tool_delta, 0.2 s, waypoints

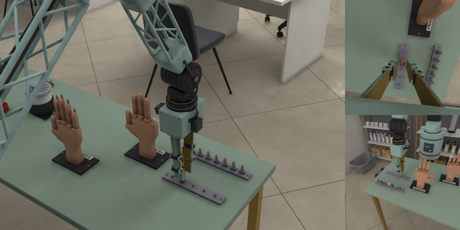R 1 965 1124, 0 100 0, 58 0 81, 32. Camera 1869, -2 56 83, 100 3 0

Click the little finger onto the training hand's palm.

R500500505499500500500
